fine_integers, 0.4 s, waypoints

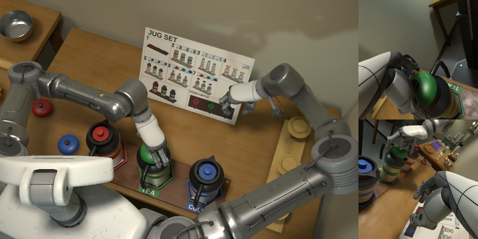R 595 -203 307, 0 0 -100, -25 97 0, 35, tips 14 25 134, 26 76 135, 7 76 135, -11 44 71. L 375 0 249, 0 -1 -100, 51 86 0, 97, tips 9 5 133, 26 -108 136, 7 -108 135, -11 -44 66. Base. Camera -18 -285 1528, 38 18 -91, 42 -91 0
59483,-20268,30691,3974,-31119,-62,3465,1445,2523,13362,2570,7599,13514,666,7618,13473,-1083,4358,7095,37543,47,24891,8237,30295,-87,9713,949,538,13322,2568,-10786,13561,664,-10804,13507,-1087,-4386,6611,0,0,0

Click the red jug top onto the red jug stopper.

59476,-20281,30662,3919,-31148,-114,3454,1473,2500,13366,2571,7516,13516,664,7592,13474,-1082,4374,7064,37643,764,26413,8238,30290,-282,9626,974,553,13312,2552,-10781,13521,664,-10712,13507,-1119,-4337,7086,10,-19,0
